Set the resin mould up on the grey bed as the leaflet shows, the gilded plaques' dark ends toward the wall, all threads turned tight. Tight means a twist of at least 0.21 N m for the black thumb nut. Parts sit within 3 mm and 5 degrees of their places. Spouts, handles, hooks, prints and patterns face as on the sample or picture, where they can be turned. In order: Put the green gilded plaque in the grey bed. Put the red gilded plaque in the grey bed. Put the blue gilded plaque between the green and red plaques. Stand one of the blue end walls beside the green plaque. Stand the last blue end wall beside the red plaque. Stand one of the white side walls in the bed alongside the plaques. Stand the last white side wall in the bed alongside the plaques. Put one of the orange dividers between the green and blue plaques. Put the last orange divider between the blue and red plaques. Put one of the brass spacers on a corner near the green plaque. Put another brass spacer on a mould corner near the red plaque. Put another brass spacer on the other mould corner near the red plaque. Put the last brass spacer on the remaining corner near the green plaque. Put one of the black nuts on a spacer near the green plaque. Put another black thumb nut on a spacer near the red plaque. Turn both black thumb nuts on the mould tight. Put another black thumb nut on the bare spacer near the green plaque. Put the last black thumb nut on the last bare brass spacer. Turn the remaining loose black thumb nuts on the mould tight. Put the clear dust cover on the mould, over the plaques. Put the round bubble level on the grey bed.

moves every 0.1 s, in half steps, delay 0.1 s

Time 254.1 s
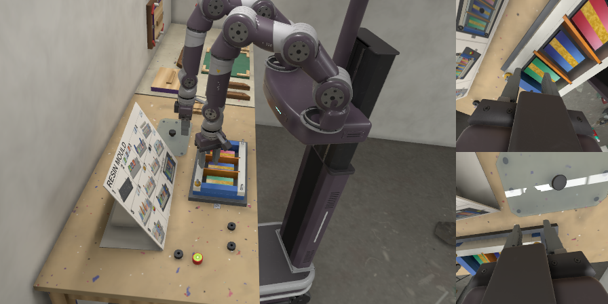C538 R480709542500600500504500600044e500583547 L509704491500600500590500544044e522579488

R386540525500506502500 L520504531
R397536523502504502500 L511504515
R410530518502504502500 L505502505
R436522511
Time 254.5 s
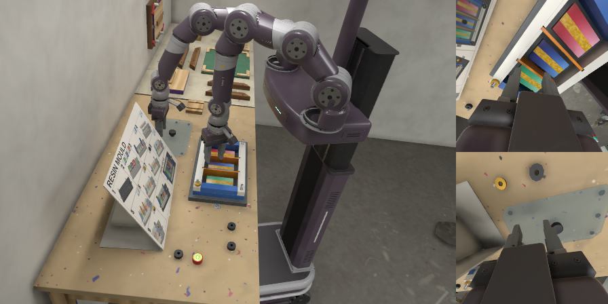C538 R455717547501600499509500600044e493600553 L513706499500600500590500544044e523579495

R460512506499502504500
R481504504
R496502501 L502498498500500502500
L502498498
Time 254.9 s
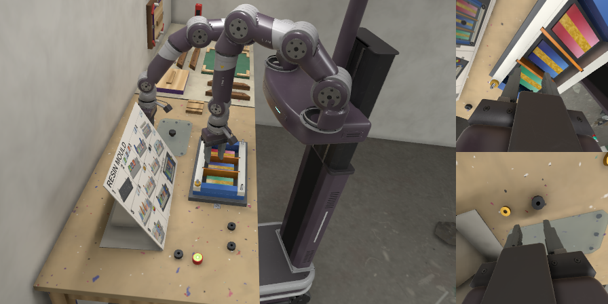C538 R445721549500600499511501599044e491610555 L513706499500600500590500544044e523579496

R502498498
hold
hold
hold
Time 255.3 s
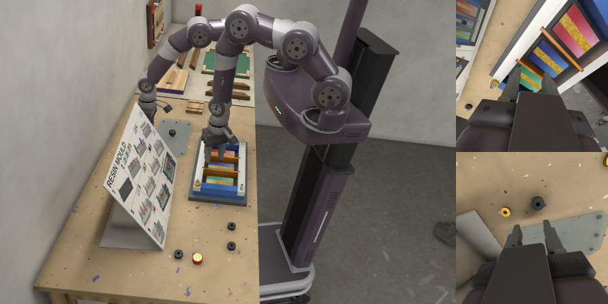C538 R445721549500600499511501599044e491610555 L513706499500600500590500544044e524579495

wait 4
B502500498
B510498488
B523495471
L496500499 B536492456
